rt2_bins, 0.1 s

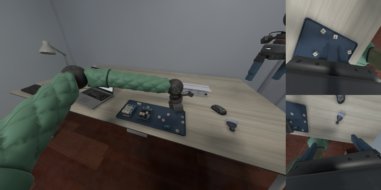R 490 -532 1091, 0 0 -100, 0 -100 0, 110. L 574 -262 809, -5 -28 -96, -99 17 0, 26. Camera 148 -11 1237, 85 -5 -53, -6 -100 0

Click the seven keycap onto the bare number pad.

0 128 128 128 128 128 128 0 126 120 126 128 129 130 194
